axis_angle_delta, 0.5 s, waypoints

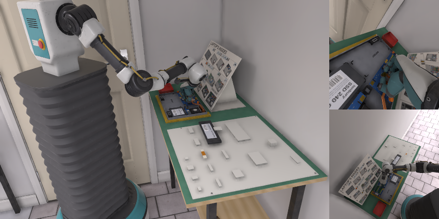R 442 -360 19, 2 2 -100, 47 88 3, 7, tips 18 31 106, 18 63 107, 7 43 73, -10 40 66, -21 39 59. Base. Camera -595 -1132 642, 66 60 -46, 64 -76 -7

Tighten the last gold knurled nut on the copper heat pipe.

position: 0.1 0.3 0.1; rotation: 0.02 0.01 1.00 36.6; gripper: 0.0; thumb: 0.1 0.8 -0.3; index: 0.2 -0.8 -0.3; middle: 0.0 0.0 -0.3; ring: 0.0 0.0 -0.3; little: 0.0 0.0 -0.2
base: 0.0 0.0 0.0
